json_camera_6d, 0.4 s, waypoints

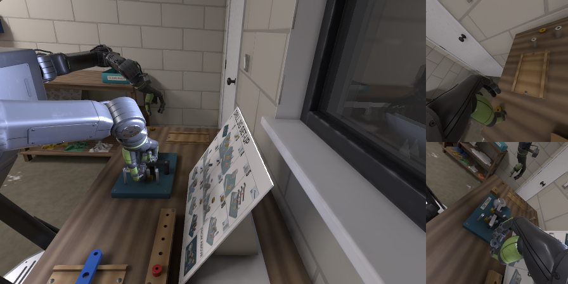R -205 85 633, -6 90 42, -5 -43 90, 17, tips 15 32 124, 24 63 125, 7 64 125, -10 42 58, -22 41 53. L -271 -142 1091, -6 90 43, -67 28 -69, 40, tips 15 -19 124, 23 -75 125, 6 -75 125, -10 -41 65, -22 -39 60. Base. Camera 478, 6 -90 -43
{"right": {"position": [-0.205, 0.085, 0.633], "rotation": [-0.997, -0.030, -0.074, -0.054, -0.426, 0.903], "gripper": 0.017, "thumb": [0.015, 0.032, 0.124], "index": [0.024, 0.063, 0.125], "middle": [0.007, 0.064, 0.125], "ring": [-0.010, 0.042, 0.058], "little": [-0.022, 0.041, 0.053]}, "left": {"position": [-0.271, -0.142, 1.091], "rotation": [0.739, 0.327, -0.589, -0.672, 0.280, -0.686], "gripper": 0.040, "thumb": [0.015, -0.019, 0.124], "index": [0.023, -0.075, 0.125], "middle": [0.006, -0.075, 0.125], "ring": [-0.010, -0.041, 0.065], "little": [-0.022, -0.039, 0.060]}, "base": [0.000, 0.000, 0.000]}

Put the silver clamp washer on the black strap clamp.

{"right": {"position": [-0.197, 0.036, 0.738], "rotation": [-0.997, -0.027, -0.074, -0.055, -0.432, 0.900], "gripper": 0.002, "thumb": [0.016, 0.038, 0.123], "index": [0.024, 0.060, 0.124], "middle": [0.006, 0.061, 0.124], "ring": [-0.010, 0.042, 0.057], "little": [-0.021, 0.041, 0.053]}, "left": {"position": [-0.271, -0.142, 1.092], "rotation": [0.738, 0.327, -0.590, -0.672, 0.280, -0.686], "gripper": 0.041, "thumb": [0.014, -0.019, 0.125], "index": [0.024, -0.075, 0.125], "middle": [0.006, -0.075, 0.125], "ring": [-0.010, -0.041, 0.065], "little": [-0.021, -0.039, 0.059]}, "base": [0.000, 0.000, 0.000]}
